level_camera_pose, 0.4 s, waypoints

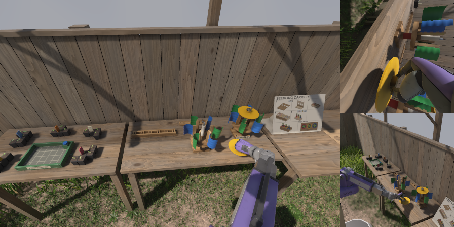R 472 801 637, 35 60 72, -90 0 43, 5, tips 16 31 121, 15 69 123, 7 32 73, -8 28 67, -17 30 59. Base. Camera 875, 0 63 78, 100 0 0
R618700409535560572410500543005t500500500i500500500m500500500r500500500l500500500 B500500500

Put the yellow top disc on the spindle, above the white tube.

R609678400518560578403500523000t501514495i502484497m500500498r500500498l500501499
